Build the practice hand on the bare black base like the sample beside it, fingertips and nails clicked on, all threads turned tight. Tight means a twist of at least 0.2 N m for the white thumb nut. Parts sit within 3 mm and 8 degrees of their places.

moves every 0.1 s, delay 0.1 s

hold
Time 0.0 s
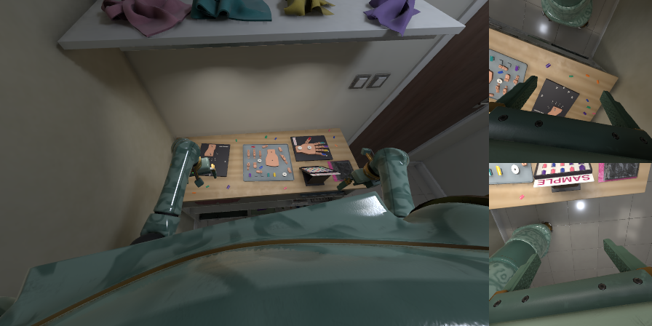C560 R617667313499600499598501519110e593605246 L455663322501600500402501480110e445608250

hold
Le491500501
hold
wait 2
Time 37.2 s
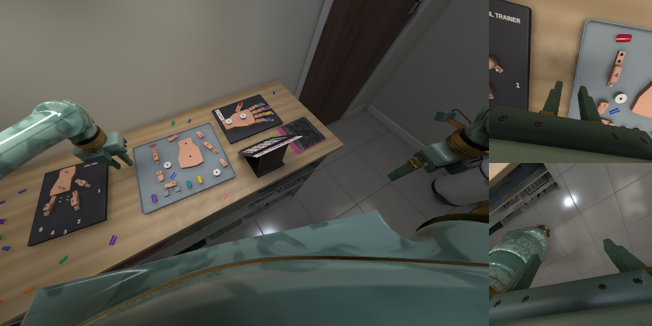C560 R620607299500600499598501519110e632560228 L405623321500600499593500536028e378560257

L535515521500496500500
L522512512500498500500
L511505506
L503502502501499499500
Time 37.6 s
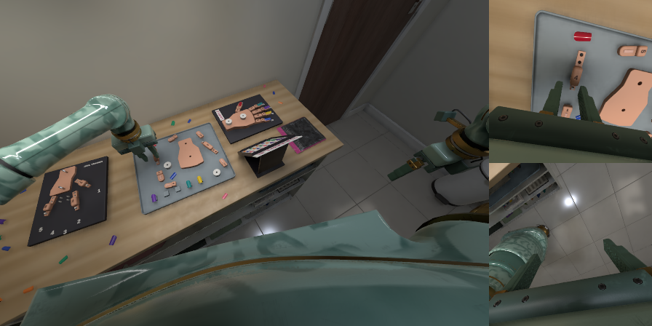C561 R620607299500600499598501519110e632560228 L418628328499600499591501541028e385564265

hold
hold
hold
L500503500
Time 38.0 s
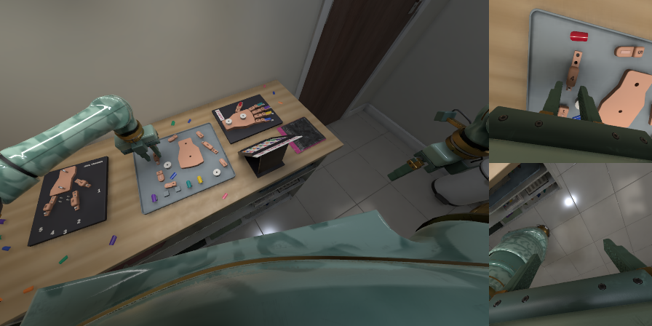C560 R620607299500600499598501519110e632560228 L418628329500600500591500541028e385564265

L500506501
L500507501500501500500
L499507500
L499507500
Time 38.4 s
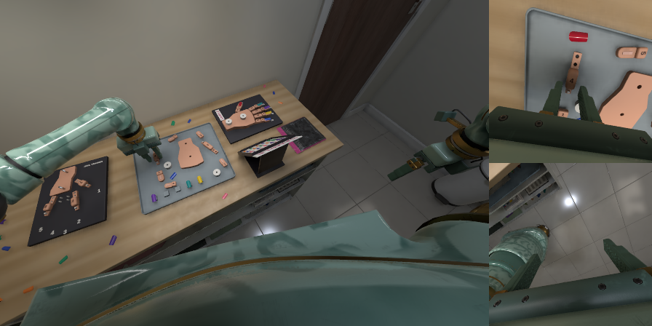C560 R620607299500600499598501519110e632560228 L418631329500600500591500541028e386565265

L500507500
L500505500
L500503499500500500472
L500501499
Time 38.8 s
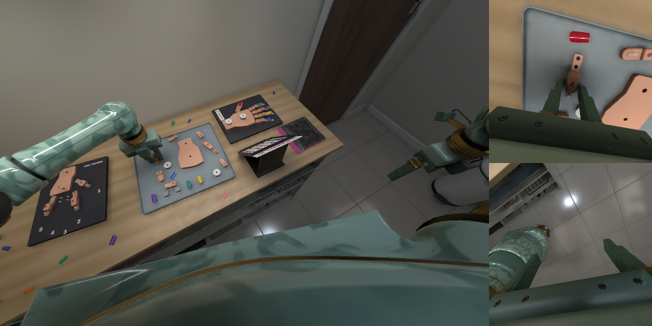C560 R620607299500600499598501519110e632560228 L418634329500600500591500541017e386567265

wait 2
L500499500
L500489500
L500478499
L498475497
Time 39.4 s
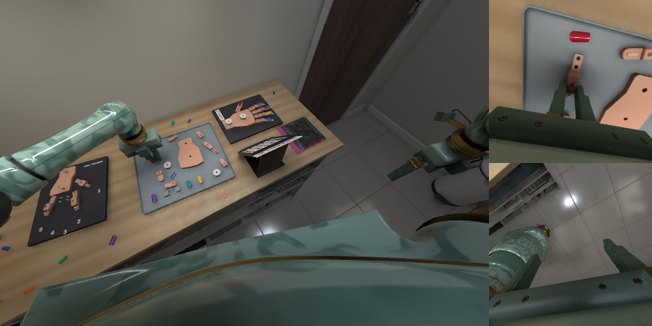C560 R620607299500600499598501519110e632560228 L418632329500600500591500541016e386566265

L492479494
L480483486500501500500
L468485476500502500500
L456491466499503500500
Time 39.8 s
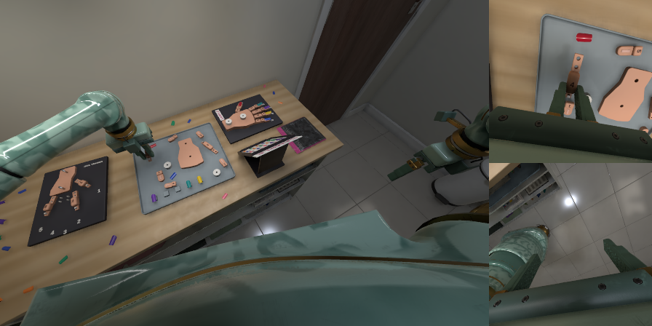C561 R620607299499600499598501519110e632560228 L414623326500600500592500540016e381561261

L449497460499503500500
L445500458499503500500
L445500458500504500500
L445499458500504500500
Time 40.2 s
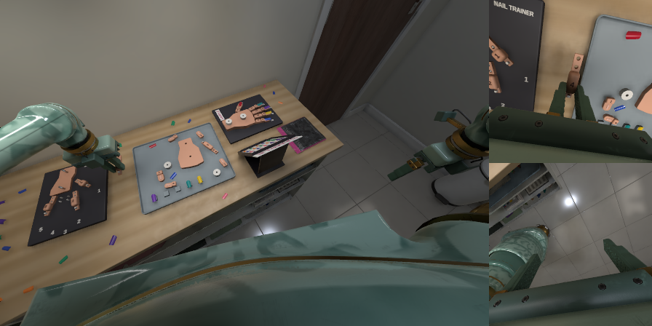C560 R620607299499600499598501519110e632560228 L391621309500600500594500535016e368554237

L445499457500503500500
L445500457499503500500
L446501459499504500500
L452507464
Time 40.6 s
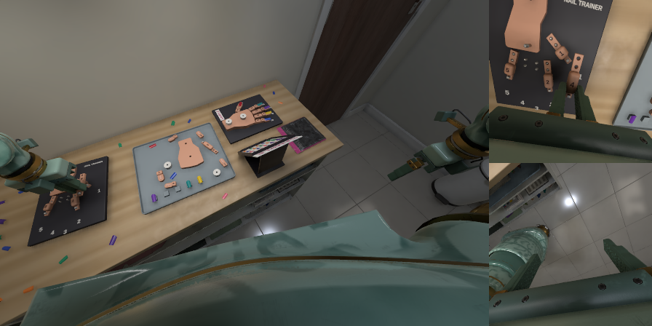C560 R620607299499600499598501519110e632560229 L370621293501600500595499531016e364547223

L461513471500502501500
L475512481500502501500
L487506490
L496502496
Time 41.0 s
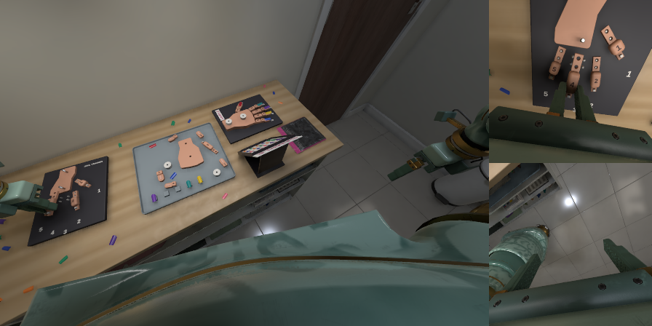C560 R620606299500600499598501519110e632560229 L353625281500600500596500528016e363542215

L499501499
hold
hold
hold
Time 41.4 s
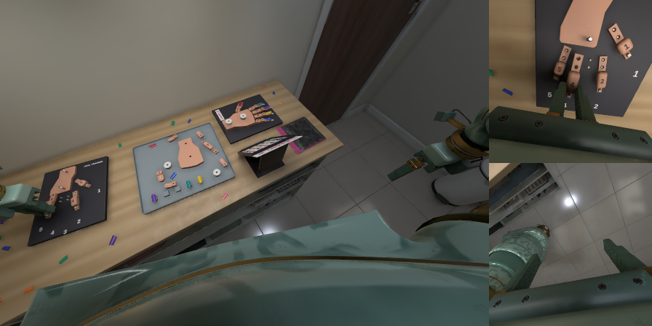C560 R620607299500600499598501519110e632560228 L352626280500600500596500528016e363542215

L501503500500501500500
L501506500
L501508500
L501508500
L501507500
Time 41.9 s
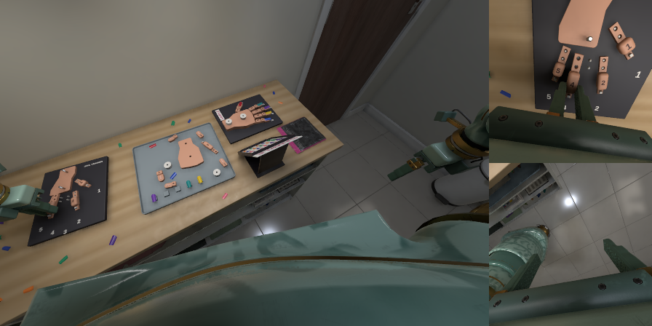C560 R620607299500600499598501519110e632560228 L352628280500600500596500527016e363543215

L500505500
L500504499
L500504499
L500503500
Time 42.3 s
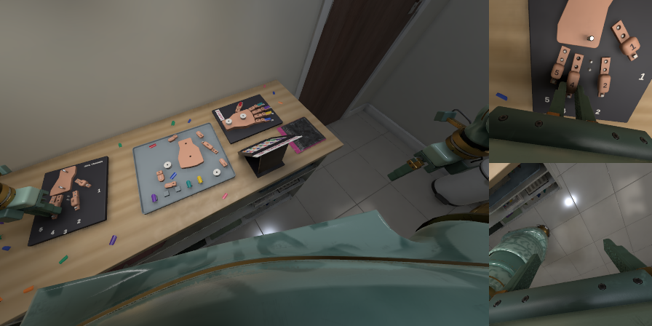C560 R620607299500600499598501519110e632560229 L352631280500600500596500527016e363544216

L500502500
hold
hold
hold
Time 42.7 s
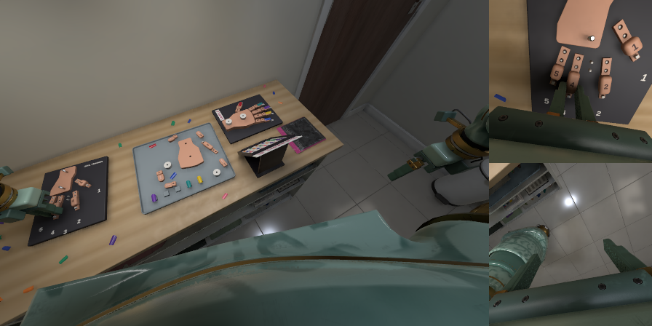C560 R620607299500600499598501519110e632560229 L352631280500600500596500527016e363544216

L500501500500501500510
L500501500500501500505
hold
hold
L501495499
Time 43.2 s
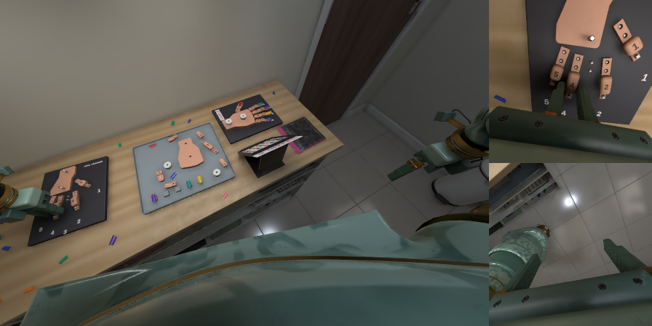C560 R620606299500600499598501519110e632560228 L352632280500600500597500526021e364544216

L501488499
L501483501500498500500
L503483503500496500500
L511485508500489500507
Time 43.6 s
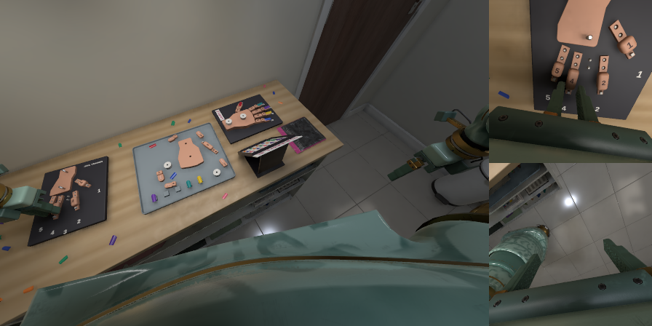C560 R620607299500600499598501519110e632560229 L353627281500600500596500528021e363542215

L523488514500478500500
L535492522500465500500
L545496529500455500500e501512523
L551499533500449500500
